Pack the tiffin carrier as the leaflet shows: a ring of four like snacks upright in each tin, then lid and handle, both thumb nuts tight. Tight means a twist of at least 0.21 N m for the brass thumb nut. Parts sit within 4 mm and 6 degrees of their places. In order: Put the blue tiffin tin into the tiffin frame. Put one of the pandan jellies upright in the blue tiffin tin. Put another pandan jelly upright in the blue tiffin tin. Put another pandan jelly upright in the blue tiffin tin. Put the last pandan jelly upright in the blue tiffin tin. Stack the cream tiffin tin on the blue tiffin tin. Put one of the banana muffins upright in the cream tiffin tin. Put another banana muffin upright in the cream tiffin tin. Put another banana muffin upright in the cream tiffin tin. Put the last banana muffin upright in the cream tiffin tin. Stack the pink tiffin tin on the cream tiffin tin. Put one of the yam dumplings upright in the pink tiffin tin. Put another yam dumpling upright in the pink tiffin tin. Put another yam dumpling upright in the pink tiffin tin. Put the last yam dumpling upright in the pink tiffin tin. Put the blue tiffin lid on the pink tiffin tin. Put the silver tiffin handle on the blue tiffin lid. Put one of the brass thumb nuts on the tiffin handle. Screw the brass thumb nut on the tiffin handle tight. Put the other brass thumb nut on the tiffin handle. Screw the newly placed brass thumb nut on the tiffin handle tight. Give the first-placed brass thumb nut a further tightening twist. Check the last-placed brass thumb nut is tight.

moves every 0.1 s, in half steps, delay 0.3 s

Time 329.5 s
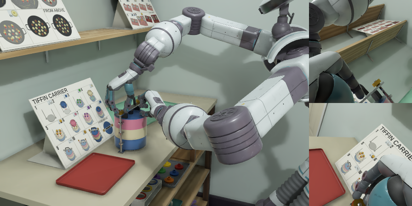C517 R464610586500600500402500482017t521537653i535574655m509574653e545527689 L486615600448555565520582446004t521459653i524425655m509446593e546579443

R497500503502540501500
R497502501503540499500t510533488i496484494m498485493
R497500501503540499500e485492456
R497500503502528501500
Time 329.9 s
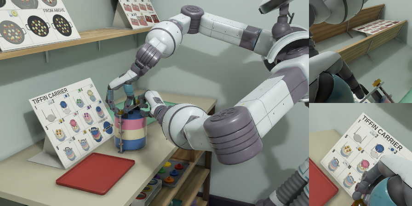C517 R464610585500600499400500508016t517538652i534573654m509575654e543525683 L486615600448555565520582446003t521459653i524425655m509446593e546579443

R497500503502512501500t512533487
hold
L499512502t502517503
Lt502517503
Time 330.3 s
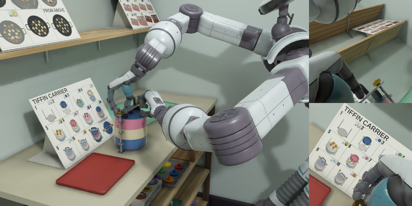C517 R464610585500600500406500533016t516538652i534572654m508575654e540524676 L486615600448555565520582446003t521458653i524425655m509446593e546580443

Rt513533488i496483493
Lt502517503
hold
R497500503500502500500
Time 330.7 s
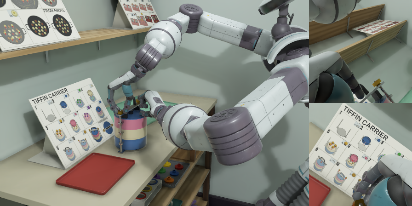C517 R464610585500600500406500534016t517538652i534573655m508575654e540523676 L486615600448555565520582446003t521459653i524425655m509446593e546580443

R497500503500510500500
R497502503501522498500
R497502503501528498500
R497500503500530500500t513534487e490496469
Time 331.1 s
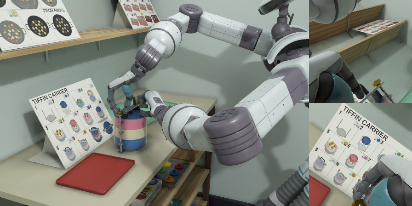C517 R464610585499600500406499535016t518538653i533573655m508574654e540523676 L486615600448555565520582446003t521459653i524425655m509446593e546580443

R497500503500520500500 Lt501517502
hold
Lt501518502
hold
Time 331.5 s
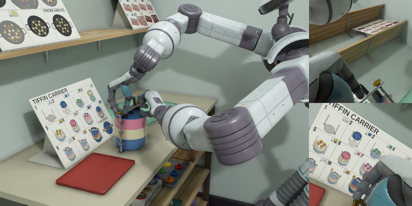C517 R464610585500600500414500551016t518538653i533573655m508574654e539524671 L486615600448555565520582446003t521459653i524425655m509446593e546580443

hold
R497500501500514500500
R497500501500526500500
R497500501501530498500
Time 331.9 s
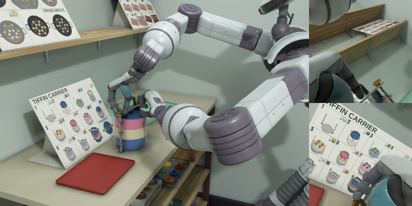C517 R464610585500600500415500552016t519538653i533573655m508574654e538523670 L486615600448555565520582446003t521459653i524425655m509446593e546580443

R497500501501530498500t514534487i497482493m500486494
R499500502500530500500e491498467
R499500502502530501500t511526492i497486495m500489496
Rt504509498i498496498m500496498
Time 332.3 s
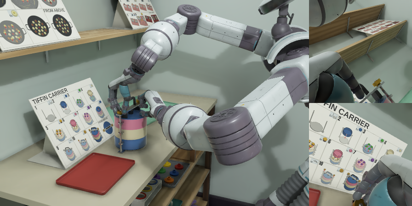C517 R464610585500600500424500565016t519538653i533573655m508574654e537524667 L486615600448555565520582446003t521459653i524425655m509446593e546580443

R499502502501508498500t500499500i499501500m500500499 Lt501517503
hold
Rt501499500i499501500m499500500
Ri499501500
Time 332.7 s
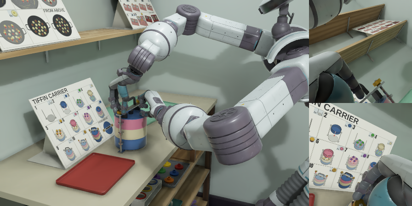C517 R464610585500600500435500576018t518537653i534573654m508576654e536524662 L486615600448555565520582446003t521459653i524425655m509446593e546579443

Rt502498500i499503500m499503500
Rt502495500i500509500m500507500
Rt503492500i500512499m501509500 Lt501517503
Rt502495500
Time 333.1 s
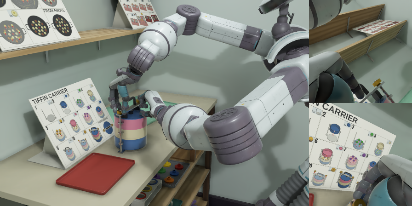C517 R464610586500600500436500577021t518535653i534576655m507576654e536524661 L486615600448555565520582446004t521459653i524425655m509446593e546579443

Rt502499500i500504500m501504500
Ri500499500m501501500
hold
Rt500501500i500499500
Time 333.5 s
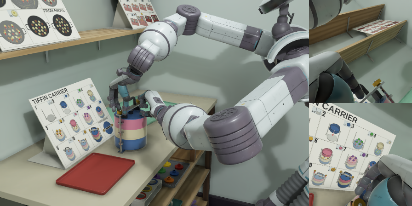C517 R464610586500600500436500577038t520528653i533587654m508585654e536524661 L486615600448555565520582446004t521459653i524425655m509446593e546579443

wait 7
R498498499
R498478499500496500500
R497456501500490500500
R500434506500478500500
R504426512500468500500e527456547
R509426527500462500500e536452563
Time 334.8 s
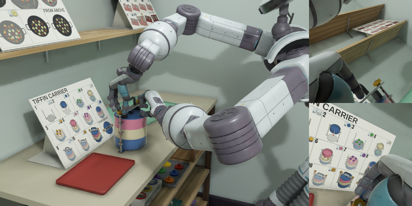C517 R464608585500600500435500576037t521530653i533586654m509586654e536524662 L486615600448555565520582446003t521459653i524425655m509446593e546579443

R517436541498460499500e543458578
R523460558498460499500
R528480573498460499500
R532496579499460497500
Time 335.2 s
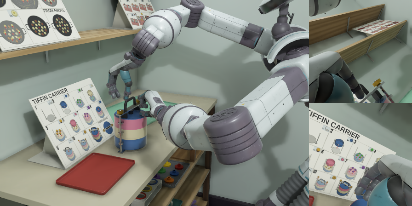C517 R465595587500600501423499564037t521530653i533586654m509586654e541515670 L486615600448555565520582446003t521459653i524425655m509446593e546579443

R532500579499462497500e560512608
R532504579498462499500e566514604
R531508576498460499500e570522603
R530524573499460497500e566534596
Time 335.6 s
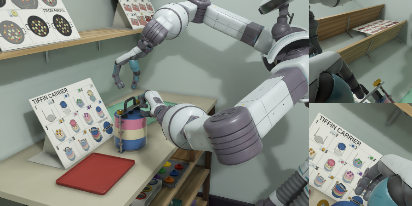C517 R470587600499600501408499538037t521530653i533586654m509586654e552513692 L486615600448555565520582446003t521459653i524425655m509446593e546580443

R526538567499462497500e561540583
R521558553499462497500e547550567
R514572535498462499500e534554551
R506568519498468499500e520546533
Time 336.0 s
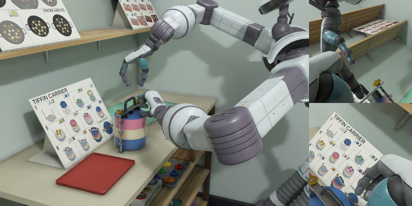C517 R478589617500600501400500507036t521530653i533586654m509586654e566517713 L486615600448555565520582446003t521459653i524425655m509446593e546580443

R499554508498478499500e508534518
R497532501
R498512499
R498502499500500500500
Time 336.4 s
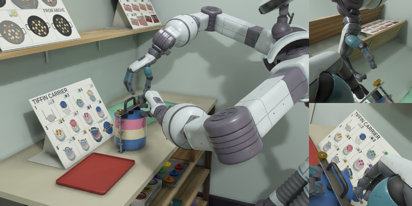C517 R482600625500600501401500483036t521530653i533586654m509586654e574527724 L486615600448555565520582446004t521459653i524425655m509446593e546579443

hold
hold
R497510501499498497500
R497520503
R497524503500498500500
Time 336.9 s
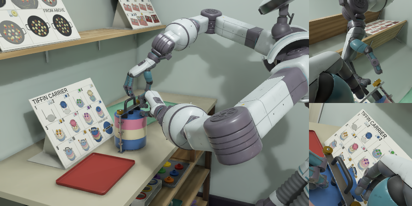C517 R482605626500600500403500476036t521530653i533586654m509586654e574529725 L486615600448555565520582446004t521459653i524425655m509446593e546580443

R497518501 Lt502517502
R498512499
R498508499
hold
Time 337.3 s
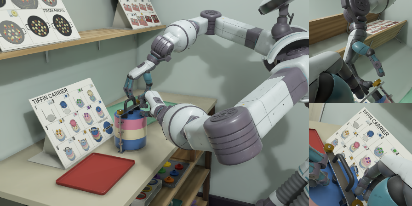C517 R482608626501600500403501475036t521530653i533586654m509586654e573531725 L486615600448555565520582446003t521459653i524425655m509446593e546580443

hold
Rt500501500i500499500m500499500
Rt500504500i500496500m500496500
Ri500496500
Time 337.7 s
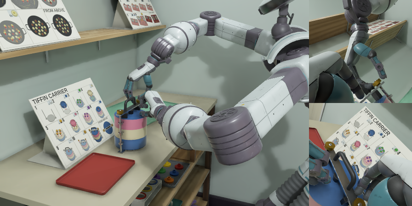C517 R482610626500600500403500475036t521530653i533586654m509586654e573532725 L486615600448555565520582446003t521459653i524425655m509446593e546580443

Rt500504500i500496500m500496500
Rt500503500i500496500m500496500
Rt500503500i500496500m500496500
Rt500500501i500496500m500496500
Rt500498500i500496500m500496500
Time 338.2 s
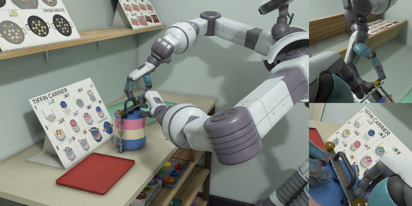C517 R482610626500600500403500475029t521533653i533582654m509582654e573532725 L486615600448555565520582446003t521459653i524425655m509446593e546580443

Ri500496500m500496500
Ri500495500m500501500 Lt502517503
Rt500507499i500498499m500498499
Rt502519496i499493498m500493497
Rt502523494i498491496m499490496
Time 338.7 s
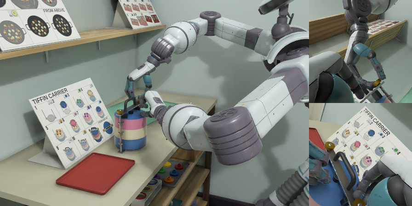C517 R481610626500600500403500475024t521533653i534577655m509577654e573532725 L486615600448555565520582446003t521459653i524425655m509446593e546580443

Rt501517495i499492497m499492497
Rt501519494i498490496m499491496
Rt502522493i498489496m500490496
R497502501500502500500
R497502501500516500500
R497502501500532500500e486490486 Lt502516503
R497502501500540500500
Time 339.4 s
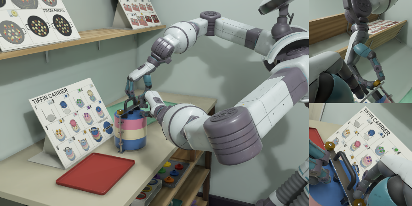C517 R482610626500600500403500475018t522537653i533575654m509576654e573532725 L486615600448555565520582446004t521459653i524425655m509446593e546580443

R496500500501540498500
R497500501501540498500t505523492i498489496m499489495
R497500501502540501500t507526491i498488496m499487494e473490470
R497500503502542501500t509530489i497487495m499485493
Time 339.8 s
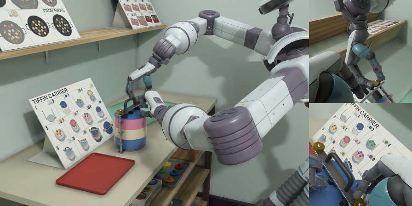C517 R482610626500600499400500497017t518538652i534575654m509576654e571531723 L486615600448555565520582446003t521459653i524425655m509446593e546580443

R497500503503540499500t510531489i497486495
R497500503503526499500t511531489
hold
Lt501517503
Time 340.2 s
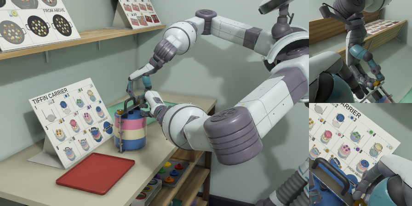C517 R482610626500600499403500525016t516538652i534573653m509576654e566530718 L486615600448555565520582446003t521458653i524425655m509446593e546580443

Rt513531488m499484493
hold
hold
R497500503500512500500e493490489
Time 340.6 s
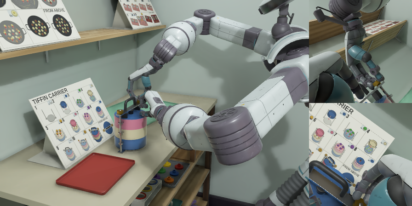C517 R482610626500600500405500532016t516539652i534573654m509576654e564530716 L486615600448555565520582446003t521459653i524425655m509446593e546580443

R497500503500524500500t513531489
R497500503500530500500
R497500503501530498500 Lt501517502
R497500503501520498500t514531488
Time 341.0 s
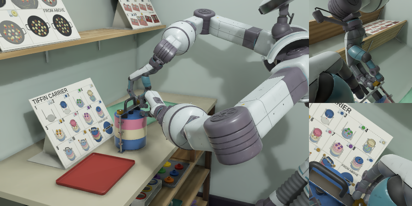C517 R482610626500600500407500537016t517539652i535573654m509575654e563529715 L486615600448555565520582446003t521459653i524425655m509446593e546580443

hold
Lt501518503
Rt515532488
hold
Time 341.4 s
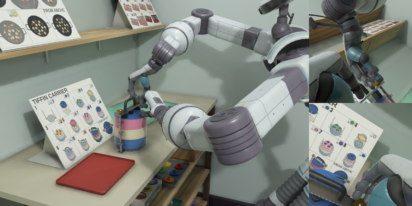C517 R482610626500600499414501551016t517539652i535573654m509575654e560529711 L486615600448555565520582446003t521458653i524425655m509446593e546580443

hold
R497500503500504500500
Rt511524492i497489496m499488495
R497500503500504500500t504508498i499496499m500496498
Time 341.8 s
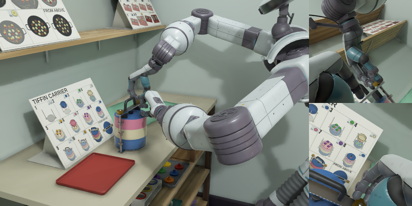C517 R482610626500600500414500551016t518538652i535573654m509575654e560529711 L486615600448555565520582446003t521459653i524425655m509446593e546580443

Rt499500500i500501500m500501500
Rt500499500
Ri500501500m500501500
R497502501t501500500i500501500m500501500 Lt501517502
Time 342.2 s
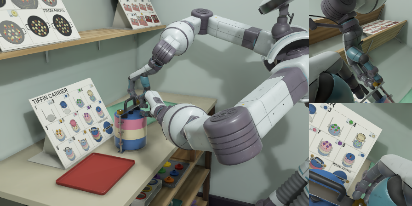C517 R482610626500600500415500553017t518537652i535574654m508576654e560529711 L486615600448555565520582446003t521459653i524425655m509446593e546580443

Rt501499500i500503500m500503500
Rt502495500i500508500m500507500
Rt503493500i500512500m500508500
Rt503495500i499508500
Rt502498500 Lt501517503
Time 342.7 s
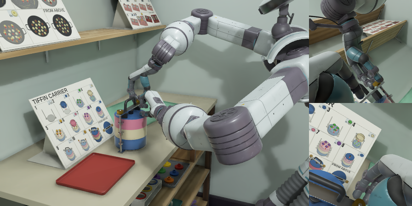C517 R482610626500600500415500553024t518534653i535577654m508579654e559529711 L486615600448555565520582446003t521459653i524425655m509446593e546580443

Rt501501500
hold
hold
hold
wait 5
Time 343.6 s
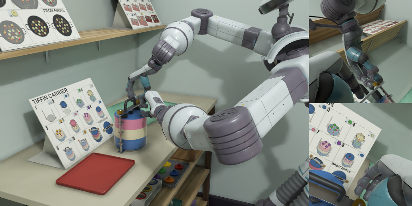C517 R482610626500600500415500553036t521530653i534586654m509586654e559529710 L486615600448555565520582446004t521459653i524425655m509446593e546580443

hold
R498500499 L500510500t501520503i500497500
R498488499 L501498498t501524503i499494500
R499474502t500497500i500503500m501503500e506480500 L505488493t501529502i499491500e503482493
R510466508500492500500t500494500i500506500m501507500 L520484475t500532501i498489500
R523464517500484500500t500490500i500509500m500510500 L533490457t500531499i499490500
R540456530500476500500t500490500i500509500m500510500 L545494444
R551448541500470500500 L545492442t500501499
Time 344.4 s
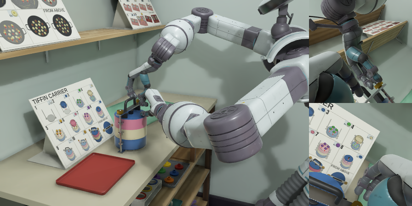C517 R481607627500600500415500553039t521529653i534588654m509587654e560527711 L487613600449555565520582446018t521470654i523418655m509446593e546578442

R556442545500466500500e588480572 L539492453t500484500
R557444547499466497500e593484570 L530496466t500481500
R555444546499466497500e597490566 L515498482t500487500
R552452543499468497500 L505502493
